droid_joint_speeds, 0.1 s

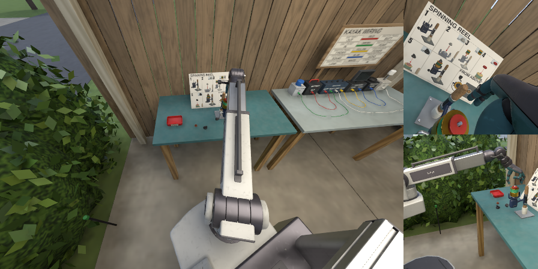R joints 36 101 160 1 -64 -1, 655 -425 271, 1 0 -100, 82 -58 0, 68, tips 15 6 122, 24 89 123, 6 89 123, -8 31 78, -18 32 70. Torso joints 670. Base. Camera 21 132 826, 56 -31 -77, -48 -88 0

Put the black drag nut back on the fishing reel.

[-0.14, 0.05, -0.064, 0.04, -0.04, -0.07, 0.44, 0.000, 0.036, 0.000, 0.000, -0.035, 0.001, 0.000, -0.035, 0.000, 0.000, 0.000, 0.000, 0.000, 0.000, 0.000, 0.000, 0.000, 0.000, 0.00]
